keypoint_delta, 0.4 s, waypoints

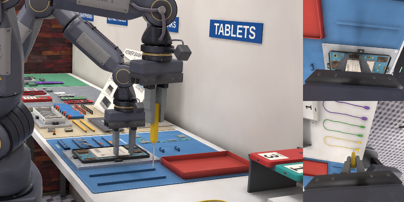R 16 226 1047, 0 100 0, -77 0 -63, 15. L -65 413 1429, 0 100 0, -91 0 -41, 36. Base. Camera 1301, 1 18 98, 100 -4 0

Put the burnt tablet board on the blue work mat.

R500500500488500490511500509 L500508500500501501500500500 B500500500
